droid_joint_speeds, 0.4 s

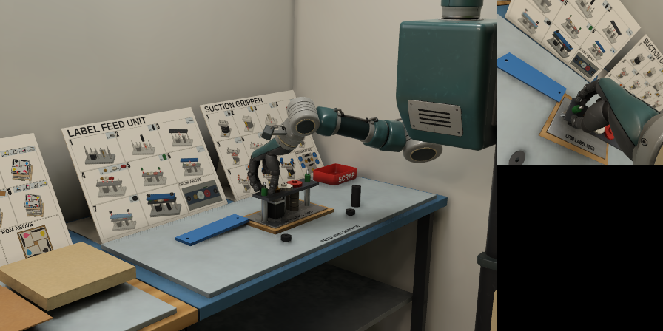R joints 40 24 -57 105 14 -86 59, 544 -6 112, 1 0 -100, 100 -1 1, 28, tips 15 25 125, 23 68 125, 6 68 125, -10 40 66, -21 39 59. Torso joints 769. Base. Camera -529 1175 597, 67 -70 -26, -72 -69 0

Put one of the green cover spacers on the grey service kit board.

[-0.01, 0.00, 0.00, -0.01, 0.00, 0.01, 0.00, 0.76, 0.000, 0.010, 0.000, 0.000, -0.007, 0.000, 0.000, -0.007, 0.001, 0.000, 0.000, 0.000, 0.000, 0.000, 0.000, 0.000, 0.000, 0.000, 0.000]
